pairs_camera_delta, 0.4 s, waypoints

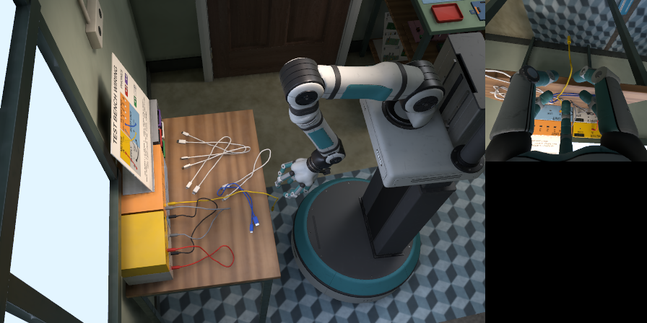R 158 88 1719, -54 49 68, -51 46 -73, 50, tips 0 -33 147, 31 -10 147, 19 26 147, -19 26 147, -31 -10 146. Base. Camera 2360, 0 -50 -87

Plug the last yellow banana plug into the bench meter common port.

position x=+1 y=+63 z=+126 rotation rx=+16.0 ry=-12.7 rz=-19.3 grip=+9 thumb thumb_x=+0 thumb_y=-5 thumb_z=+0 index index_x=+4 index_y=-1 index_z=+0 middle middle_x=+2 middle_y=+3 middle_z=+0 ring ring_x=-3 ring_y=+4 ring_z=+0 little little_x=-4 little_y=-1 little_z=+0 | base forward=+0 left=+0 turn_left=+0.0
